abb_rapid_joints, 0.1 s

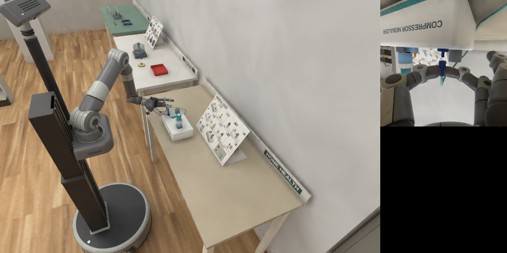R joints -44 55 9 111 -125 92 47, 585 242 121, 83 -47 -31, 50 87 0, 6, tips 0 -18 158, 30 94 177, 0 11 161, -30 94 177. Torso joints 848. Base. Camera 200 -1045 1169, 30 68 -67, 92 -38 3
MoveAbsJ [-43.7,55.0,8.9,110.9,-125.4,91.8,46.5], vmax, fine, tool0;
g_MoveTo 5.7;
Set_thumb [0.0,-18.1,158.5];
Set_index [30.3,93.5,176.5];
Set_middle [0.0,10.9,160.7];
Set_ring [-30.3,94.3,176.7];
Set_torso [847.9];
Set_base [0.0,0.0,0.0];

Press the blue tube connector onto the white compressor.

MoveAbsJ [-42.9,54.4,9.5,111.2,-125.2,90.8,46.9], vmax, fine, tool0;
g_MoveTo 0.0;
Set_thumb [0.0,-10.0,154.4];
Set_index [30.3,93.2,177.0];
Set_middle [0.0,-3.1,151.7];
Set_ring [-30.3,94.1,176.8];
